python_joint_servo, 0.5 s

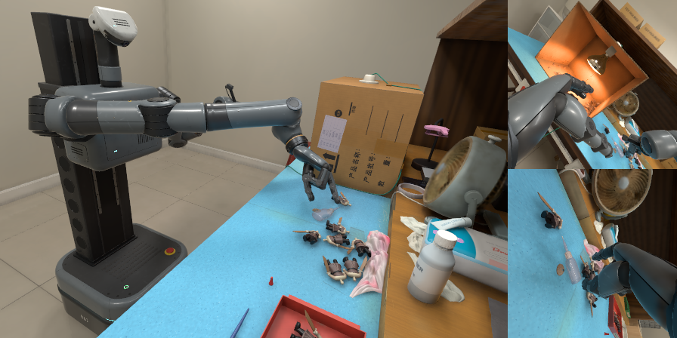R joints 100 2 -69 23 -141 76 -147, 744 50 61, 15 -52 -84, 99 6 14, 17, tips 24 42 123, 30 110 122, 6 40 64, -13 37 59. L joints -26 35 46 138 -112 43 -99, 452 340 182, 77 -64 -9, -64 -77 3, 96, tips 17 13 122, 29 -106 124, 6 -107 125, -18 -107 121. Torso joints 348. Camera 874 -622 414, -39 83 -40, 89 45 8
right.servo_j([1.740, 0.033, -1.196, 0.404, -2.469, 1.323, -2.571])
right.gripper.move(0.017)
right.move_thumb(0.024, 0.042, 0.123)
right.move_index(0.030, 0.110, 0.122)
right.move_middle(0.006, 0.040, 0.064)
right.move_ring(-0.013, 0.037, 0.059)
left.servo_j([-0.458, 0.605, 0.804, 2.416, -1.953, 0.755, -1.731])
left.gripper.move(0.096)
left.move_thumb(0.017, 0.013, 0.122)
left.move_index(0.029, -0.106, 0.124)
left.move_middle(0.006, -0.107, 0.125)
left.move_ring(-0.018, -0.107, 0.121)
torso.move(0.348)

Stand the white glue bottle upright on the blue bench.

right.servo_j([1.735, -0.010, -1.192, 0.338, -2.478, 1.285, -2.581])
right.move_index(0.030, 0.112, 0.122)
left.servo_j([-0.459, 0.604, 0.803, 2.415, -1.953, 0.754, -1.732])
